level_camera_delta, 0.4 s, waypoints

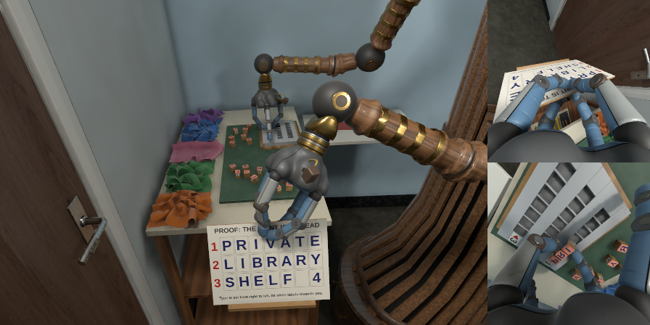R 60 648 1267, 2 100 -2, -100 2 1, 21, tips 0 -20 179, 137 0 164, 0 20 179, -137 0 165. L 11 456 433, -50 76 -41, -61 -65 -46, 4, tips 0 11 175, 11 0 175, 0 -12 176, -11 -1 175. Base. Camera 1484, -5 55 83, 100 8 0

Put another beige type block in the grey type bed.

R500500500500500500508t500497500i504500497m500504500r496500497 L500499500500500500496t495478484i466482470m516538465r533513473 B500500500
